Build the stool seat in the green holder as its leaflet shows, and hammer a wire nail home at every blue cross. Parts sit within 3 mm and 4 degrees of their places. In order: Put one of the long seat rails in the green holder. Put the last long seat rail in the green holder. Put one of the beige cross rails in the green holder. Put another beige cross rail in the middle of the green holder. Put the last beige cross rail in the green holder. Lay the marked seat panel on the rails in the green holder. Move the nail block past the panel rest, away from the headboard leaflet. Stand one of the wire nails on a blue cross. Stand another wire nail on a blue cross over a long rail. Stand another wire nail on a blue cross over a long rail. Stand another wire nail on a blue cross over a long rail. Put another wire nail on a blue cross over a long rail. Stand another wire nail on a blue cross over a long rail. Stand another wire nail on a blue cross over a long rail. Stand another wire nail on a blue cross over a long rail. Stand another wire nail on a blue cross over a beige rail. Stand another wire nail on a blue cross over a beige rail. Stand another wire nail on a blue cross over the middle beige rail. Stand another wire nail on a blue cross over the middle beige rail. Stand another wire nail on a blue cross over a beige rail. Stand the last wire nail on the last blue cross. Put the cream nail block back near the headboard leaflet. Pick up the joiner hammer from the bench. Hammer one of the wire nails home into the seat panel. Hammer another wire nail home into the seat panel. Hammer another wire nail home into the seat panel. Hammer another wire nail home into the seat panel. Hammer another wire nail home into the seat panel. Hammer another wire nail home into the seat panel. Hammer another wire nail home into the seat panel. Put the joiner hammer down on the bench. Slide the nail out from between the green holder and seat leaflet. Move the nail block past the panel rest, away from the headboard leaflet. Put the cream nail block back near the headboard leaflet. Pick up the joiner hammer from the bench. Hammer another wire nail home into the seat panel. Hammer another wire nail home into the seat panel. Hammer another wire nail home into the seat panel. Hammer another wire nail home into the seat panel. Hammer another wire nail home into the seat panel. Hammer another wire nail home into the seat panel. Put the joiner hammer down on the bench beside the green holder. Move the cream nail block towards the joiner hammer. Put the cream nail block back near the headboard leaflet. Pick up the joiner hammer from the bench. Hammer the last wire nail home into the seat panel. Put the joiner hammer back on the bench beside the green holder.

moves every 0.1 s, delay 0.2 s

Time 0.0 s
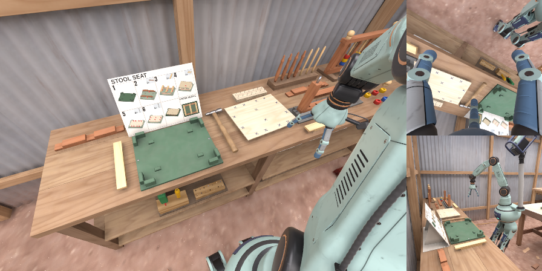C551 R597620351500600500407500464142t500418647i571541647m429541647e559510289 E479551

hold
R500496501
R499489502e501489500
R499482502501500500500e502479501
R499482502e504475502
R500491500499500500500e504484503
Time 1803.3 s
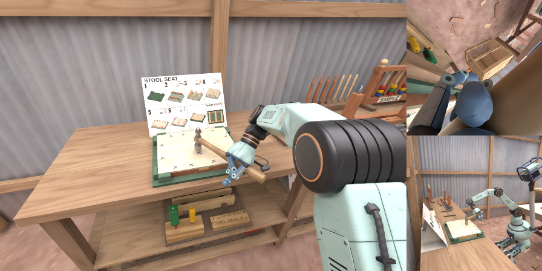C533 R516602351447571453463431438027t500499636i484489578m539477559e549534296 E486533

R498526503492502497500
R504456505511497505500
R500466505503497502500
R500498501496500499500i529524443
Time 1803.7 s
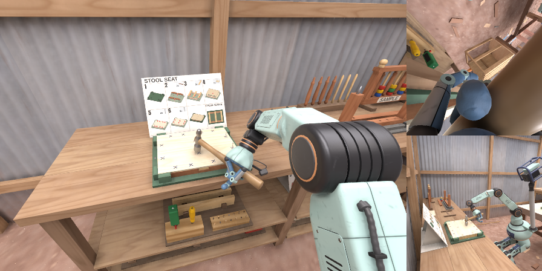C533 R515614350449569449458428445027t500499636i484490577m539477561e548537299 E486533

R500511499495501498500
R500506500497501499500
R500501500
R501499500502500500500
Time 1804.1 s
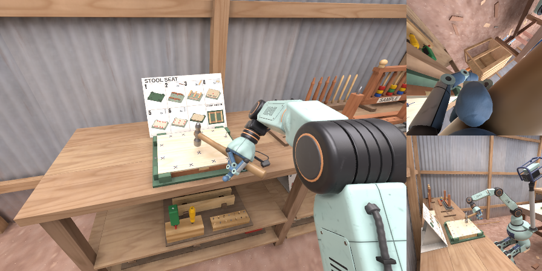C533 R516605351449569449460429443027t500499636i484489578m539477559e549537299 E486533

hold
R500498500503500501500
hold
hold
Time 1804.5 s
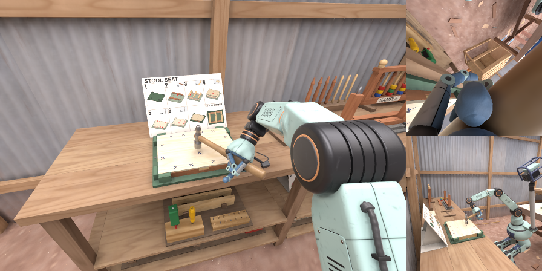C533 R516606351450569448459428444027t500499636i484489578m539477559e549537300 E486533

hold
R500462504514497506500
R499441505519496508500
R499511495498501498500
R499598488472506486500
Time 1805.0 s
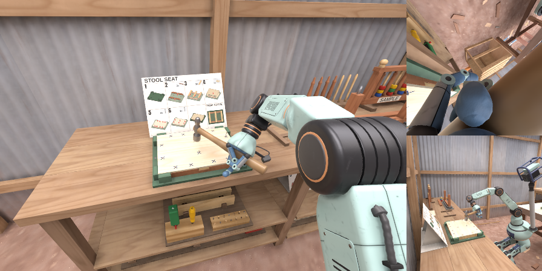C533 R516596352448572454464433436027t500499636i484489578m539477559e549535297 E486533

R499548497487503494500
R502431508522496510500i529523444
R499447503510496504500
R500552492481503490500
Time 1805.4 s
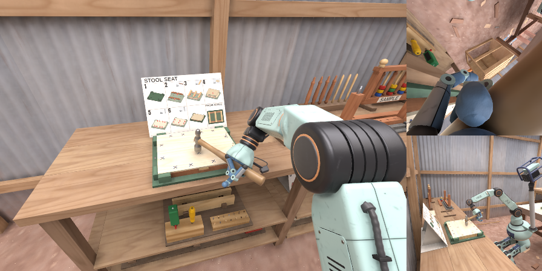C533 R515607351448571452460430441027t500499636i485489578m539477558e548537300 E486533

R498576493475505489500
R500475505507498504500
R501424506518495507500
R500501498494500497500
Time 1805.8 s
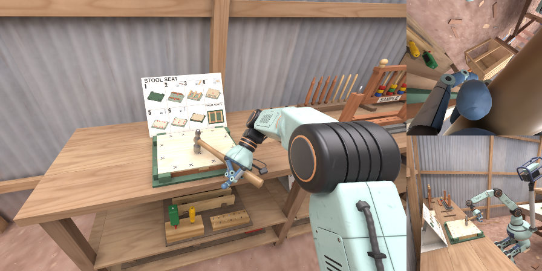C533 R515611350449570450458429444027t500499636i485490578m539477559e548538301 E486533

R499585490471506487500
R499524500491501497500
R503420508522495509500
R499463502505498502500
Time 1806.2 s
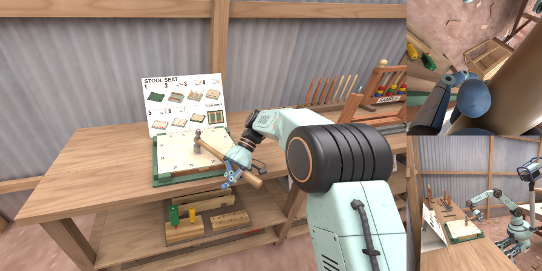C533 R515614350449568448458427446027t500499636i484490577m540477562e548540302 E486533

R499572490475505488500
R498562495479503491500
R500448508515496507500
R500432504514495506500
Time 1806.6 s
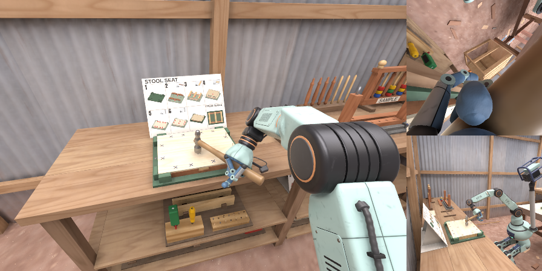C533 R515614350450568446457427447027t500499636i485490577m540477562e548538301 E486533

R500525494488501494500
R499582491473505487500
R500498503499500500500
R503419508521496509500
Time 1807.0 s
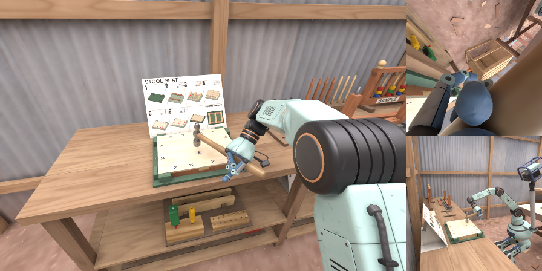C533 R515611350451569446457427446027t500499636i485490577m539477560e548536299 E486533

R499482501499499500500
R499582489472505487500
R498543497485502494500
R502428509521496509500m443528457
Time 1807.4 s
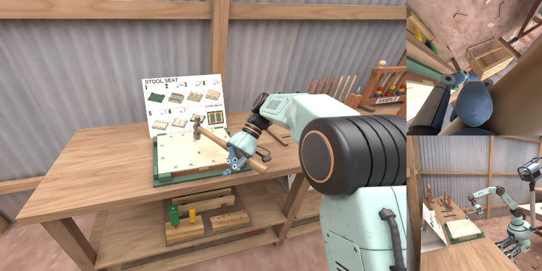C533 R515606351450570450459430442027t500499636i484489578m539477559e549533297 E486533

R499445504510496504500i528523443
R500548492481503490500
R499575493475504489500
R500474505507498504500
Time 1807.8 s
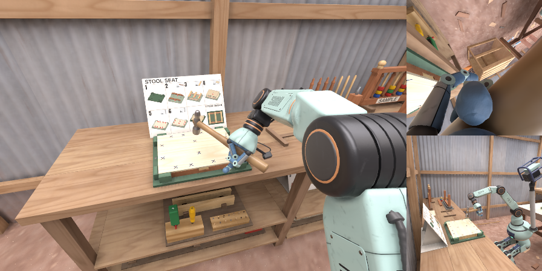C532 R515600352448572454461432437027t500499636i485490578m539477559e549532296 E486533

R502423505518495508500
R499501498495500497500
R499586490472506486500
R499522500492501497500
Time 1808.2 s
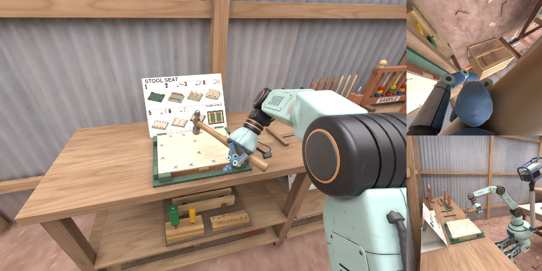C533 R515596353447573456464434434027t500500636i484489578m539477559e549532296 E486533

R503419508523495510500
R499463502505498502500
R500570490475505488500
R499561496479503491500
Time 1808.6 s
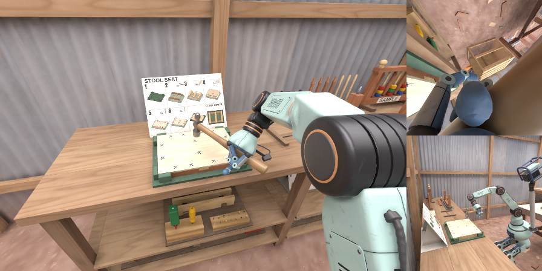C533 R515594353446574458464436432027t500500636i484489578m539477559e549532295 E486533

R500447508515496508500
R500432504515496506500
R500525495489502494500
R499583491473505488500
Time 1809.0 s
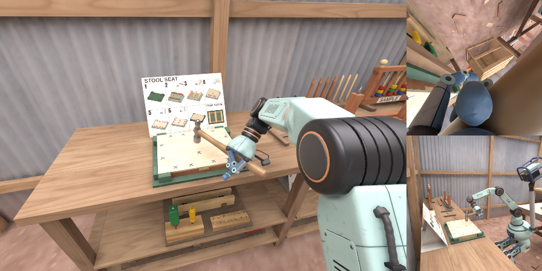C533 R515597352447572456464434435027t500499636i485489578m539477559e549534297 E486533

R499499503499499500500
R502418507522495509500
R499482500500499499500
R500581490472505487500m443527459
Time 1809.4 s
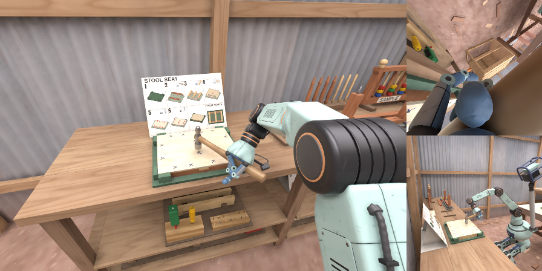C533 R515602352448572454462432437027t500499636i484489578m539477559e549536299 E486533

R499543498485502494500
R501429509521496509500
R499445502510496504500
R500551492481503491500
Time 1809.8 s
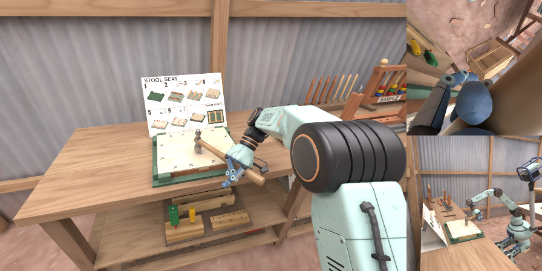C533 R515607351448571452460430441027t500499636i485489578m539477559e548537300 E486533

R499575494476505489500
R500473505507498504500i529523443
R502423505518495508500
R500501498495500497500
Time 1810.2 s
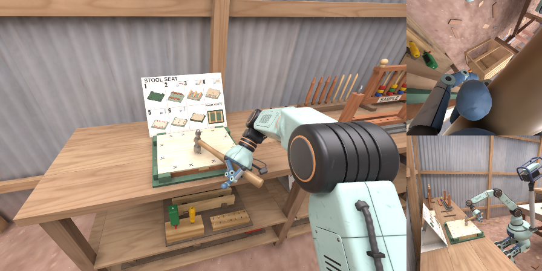C533 R515611350449570449458429444027t500499636i485489578m539477559e548539301 E486533

R499589490471506486500
R499544499486503494500
R502459507511498505500
R499456507505497503500
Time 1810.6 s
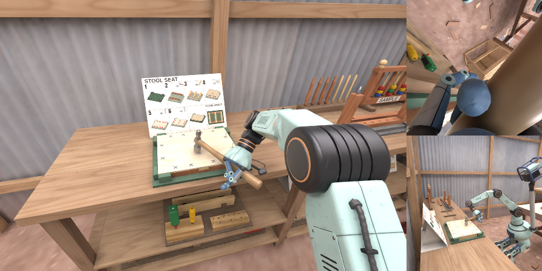C533 R515615350450568447457427447027t500499636i485490577m540477563e548540303 E486533

R501482504
R501502500497500499500
R500505499498501499500
hold
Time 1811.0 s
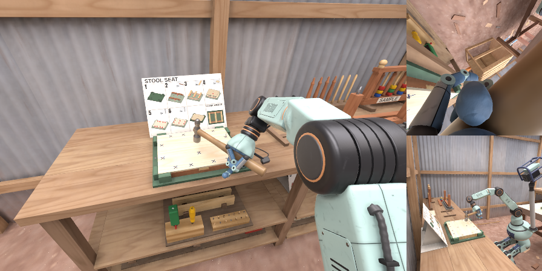C533 R515603352449571451461430440027t500499636i485490578m539477559e549536298 E486533

R500499500501500501500
hold
hold
hold
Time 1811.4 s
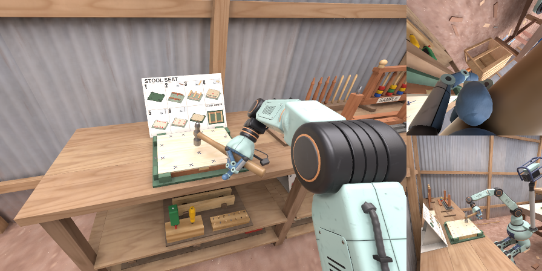C533 R515604352449570449459429443027t500500636i485490578m539477559e548537300 E486533

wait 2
R501465501511498505500m443528459
R501446500515497507500
R500515492495502497500
R498598488471507486500
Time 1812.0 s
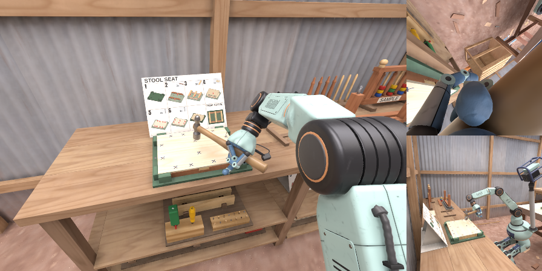C533 R515595352447571454463432437027t500499636i485490578m539477559e549535297 E486533

R498547498487503494500
R502430507522496510500
R500447502511496505500
R499551493481503490500
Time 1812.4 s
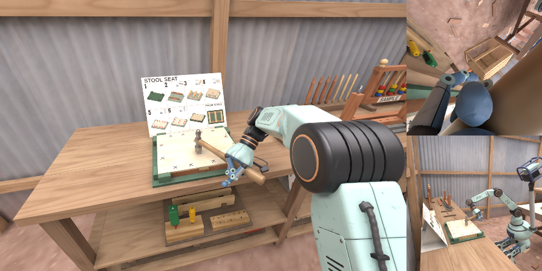C533 R515606350448569450458428444027t500499636i485490578m539477558e548538300 E486533

R498576494475504488500
R500474505507498504500
R502424503518495508500
R500502497495500497500
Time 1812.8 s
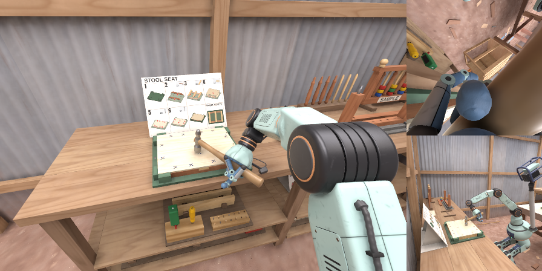C533 R515610350449569448457427446027t500499636i485490578m539477559e548539301 E486533

R498587491471505486500i529523443
R499523501491501497500
R503419508523495510500m443528456
R499462501505497502500
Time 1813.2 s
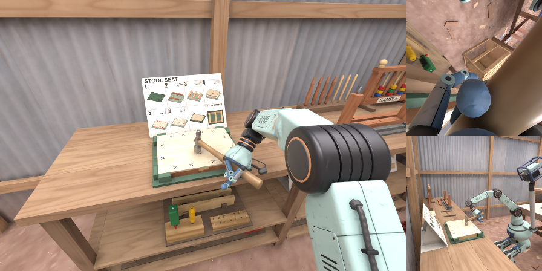C533 R515612349451567444455425450027t500499636i484490577m539477562e548540303 E486533

R499571491475505488500
R498563496479504491500
R501448507515496507500
R501432503514495506500i528523443
